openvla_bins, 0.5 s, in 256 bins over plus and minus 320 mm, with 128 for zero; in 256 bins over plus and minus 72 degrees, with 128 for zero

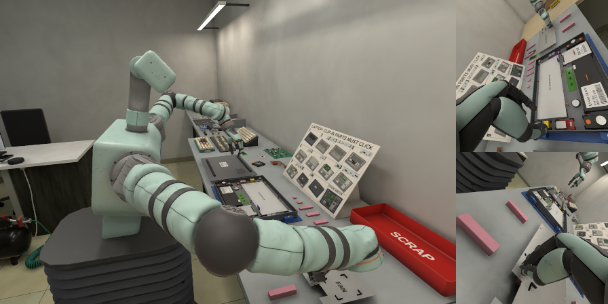R 217 314 626, 3 93 37, -25 -35 90, 0, tips 14 35 103, 18 42 105, 3 43 105. L 36 5 1141, 4 94 33, -75 -19 63, 16, tips 13 -19 104, 13 -59 105, 5 -37 63. Base. Camera 534, -3 -95 -32

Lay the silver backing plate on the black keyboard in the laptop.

128 125 127 137 128 129 0 128 128 128 128 127 128 128 128 128 128 128 128 128 128 128 51 128 128 128 128 128 128 128 128 128 128 128 128
